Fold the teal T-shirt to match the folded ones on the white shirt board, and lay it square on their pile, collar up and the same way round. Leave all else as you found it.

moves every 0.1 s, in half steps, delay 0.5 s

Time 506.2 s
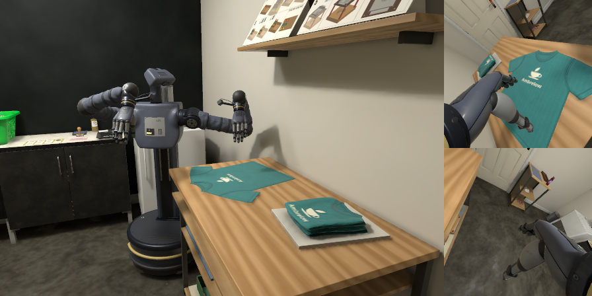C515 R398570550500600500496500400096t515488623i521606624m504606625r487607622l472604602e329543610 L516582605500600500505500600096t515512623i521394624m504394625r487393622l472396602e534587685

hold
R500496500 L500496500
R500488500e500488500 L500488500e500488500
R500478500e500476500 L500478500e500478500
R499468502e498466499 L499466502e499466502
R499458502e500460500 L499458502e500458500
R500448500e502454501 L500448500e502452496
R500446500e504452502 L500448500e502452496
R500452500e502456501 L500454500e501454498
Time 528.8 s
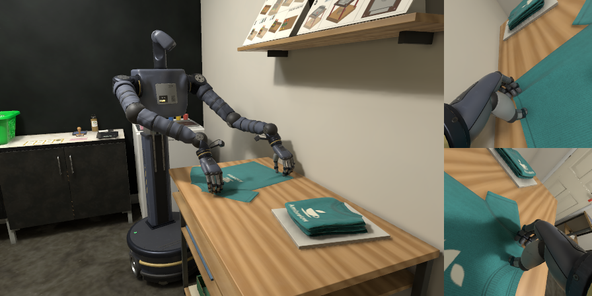C515 R490622534501600499552498415035t515520625i521570625m504570625r488570622l472574609e402546569 L571622583501600498448502585035t515480625i521430625m504430625r488430622l472426609e516571672

Rt500507500i500494500m500495500r500494500l500494500 Lt500493500i500506500m500505500r500505500l500506500
Rt500507500i500494500m500495500r500494500l500494500 Lt500493500i500506500m500505500r500505500l500506500
Rt500507500i500494500m500494500r500494500l500494500 Lt500493500i500506500m500505500r500505500l500506500
R499506497t500508499i500494499m500494499r500494500l500494500 Lt500493500i500506500m500505500r500505500l500506500
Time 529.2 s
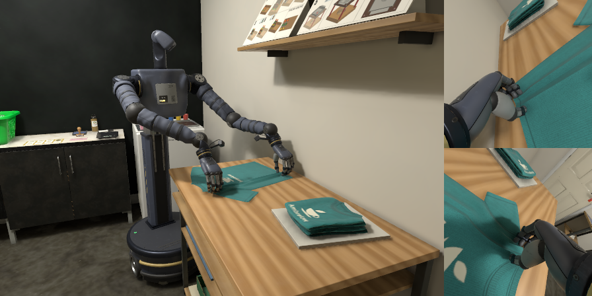C515 R490622534501600499552498415024t514525625i521564626m504563625r488563622l472568610e402546569 L571621583501600498448502585023t515475625i521436626m504436625r488436622l472432609e516571672

Rt500508499i500493499m500494499r500494500l500494500 Lt500492499i500507499m500506499r500506500l500506500
Rt500508499i500493499m500494500r500494500l500494500 Lt500491499i500507499m500506500r500506500l500506500
Rt500503499r500495499l500494500 Lt500491499i500507498m500506499r500506500l500506500
Ri500493498m500494499 Lt500495499i500507498m500506499
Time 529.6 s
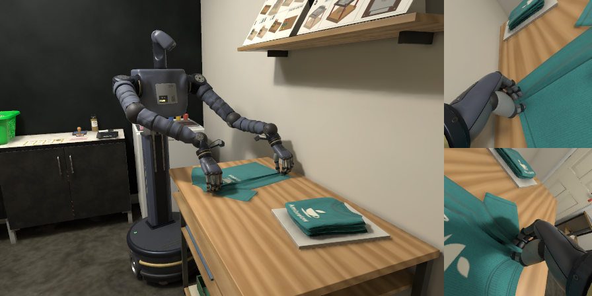C515 R490621534501600499552498415011t515532625i521558626m504557626r488556622l472560610e402546569 L571621583501600498448502585010t515468625i521442626m504442626r488443622l472440610e516571672

Rt502521493i499490496m500495497 Lt501486496i499507498m500504498
Rt504536485i498483493m501492495 Lt503471488i498515494m501508496
Rt506547476i497478489m501489493 Lt505458478i497522489m501512493
Lt506454475i497524488m501513493r500501500
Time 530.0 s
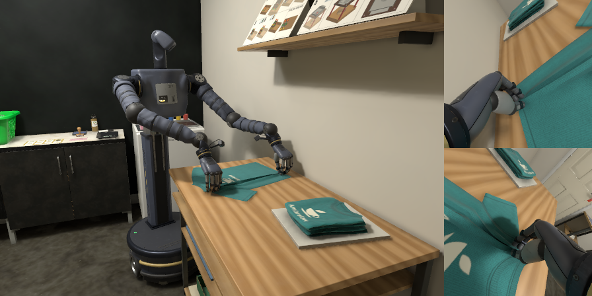C515 R491621534501600498552498415003t515535626i522553626m504552626r487549622l472552610e402546569 L571621583501600498448502585002t515464626i521447626m504447626r488449622l472448610e516571672

Ri500476488
Rt507544476i498474487m504487493 Lt506455475
hold
hold
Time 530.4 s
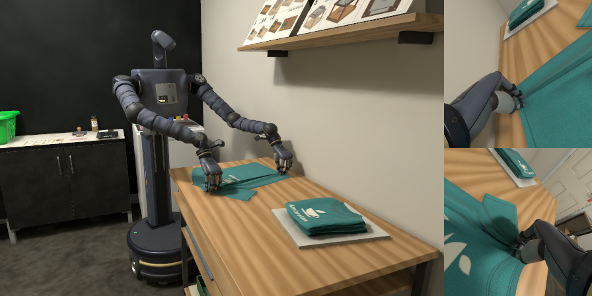C515 R491621534501600498552498415000t514537625i518552626m503552626r487547621l472549610e402546569 L571621583501600498448503585000t515463626i522450626m504448626r488452622l472451610e516571672

Rm504486493
hold
hold
hold
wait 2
